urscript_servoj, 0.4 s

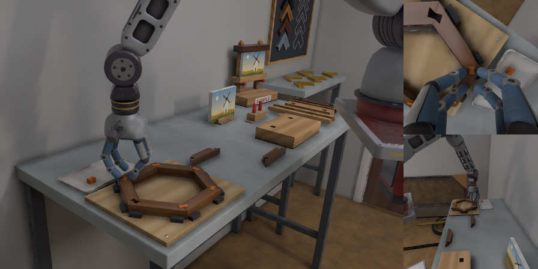R joints -11 58 93 -9 31 19, 781 92 870, 0 -8 -100, 100 -1 0, 19, tips 18 -15 146, 18 20 146, -18 14 146, -18 -14 146. Torso joints 553. Base. Camera 527 835 1252, 11 -93 -35, -99 -13 5
servoj([-0.1864, 1.0055, 1.6187, -0.1525, 0.5331, 0.3258])
rq_move(217)
set_thumb([0.018, -0.015, 0.146])
set_index([0.018, 0.020, 0.146])
set_middle([-0.018, 0.014, 0.146])
set_ring([-0.018, -0.014, 0.146])
set_torso([0.553])
set_base([0.000, 0.000, 0.0000])

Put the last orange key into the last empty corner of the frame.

servoj([-0.1702, 1.0211, 1.5173, -0.1289, 0.6267, 0.4098])
rq_move(209)
set_thumb([0.018, -0.018, 0.147])
set_middle([-0.018, 0.018, 0.146])
set_ring([-0.018, -0.018, 0.146])
set_base([0.000, 0.000, -0.0001])
